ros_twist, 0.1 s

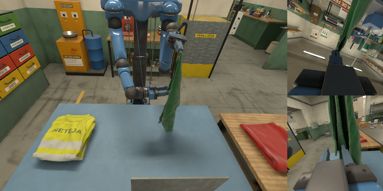R 638 152 1180, -16 99 0, 99 16 0, 40. L 646 174 1441, 98 0 -18, -4 97 -22, 2. Base. Camera 1290 -41 1690, -76 6 -65, 4 100 5

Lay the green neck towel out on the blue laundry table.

right_twist: {linear: {x: -0.013, y: 0.023, z: -0.015}, angular: {x: 0.00, y: 0.00, z: 0.00}}
right_gripper: {position: 0.024}
left_twist: {linear: {x: 0.000, y: 0.000, z: 0.000}, angular: {x: 0.00, y: 0.00, z: 0.00}}
left_gripper: {position: 0.001}
cmd_vel: {linear: {x: 0.000, y: 0.000}, angular: {z: 0.00}}
